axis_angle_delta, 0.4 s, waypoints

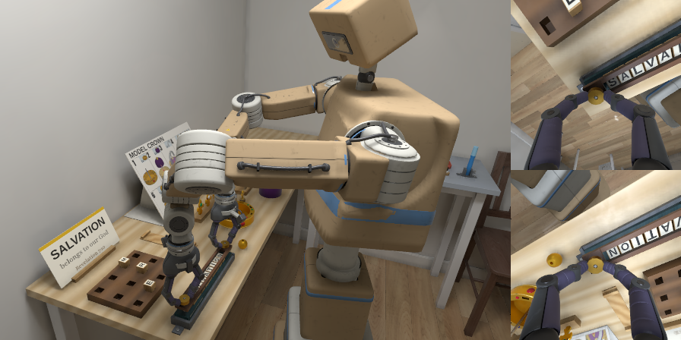R 347 -38 78, 0 0 -100, 69 72 0, 19, tips 0 -19 145, 0 17 146. L 407 195 78, 0 0 -100, -67 -75 0, 20, tips 0 19 145, 0 -17 146. Base. Camera 199 814 725, 7 -91 -42, -99 -9 4

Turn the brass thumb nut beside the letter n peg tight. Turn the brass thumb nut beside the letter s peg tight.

right position: -0.1 0.1 0.1; rotation: 0.01 0.02 1.00 3.0; gripper: 1.6; thumb: 0.0 -0.1 0.0; index: 0.0 0.1 0.0
left position: 0.0 0.0 0.0; rotation: -0.09 0.00 1.00 2.9; gripper: 1.9; thumb: 0.0 0.1 0.0; index: 0.0 -0.1 0.0
base: 0.0 0.0 0.0
